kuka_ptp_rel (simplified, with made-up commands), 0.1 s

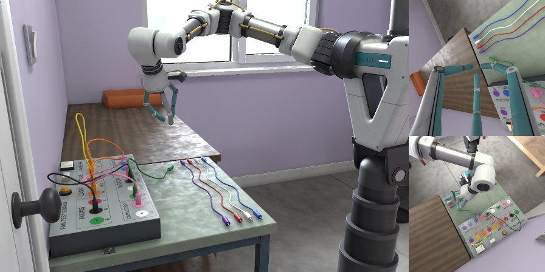R joints 121 47 -121 104 102 -108 18, 511 -397 194, -30 -45 -84, 76 41 -49, 20, tips 0 -16 199, 14 8 200, -15 8 200. Torso joints 313. Base. Camera 768 720 474, -31 -91 -29, -95 32 -1

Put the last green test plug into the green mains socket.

PTP_REL {A1 -2.76, A2 -1.39, A3 -0.72, A4 -1.57, A5 -0.96, A6 0.37, A7 -3.18}
GRIP(20.3)
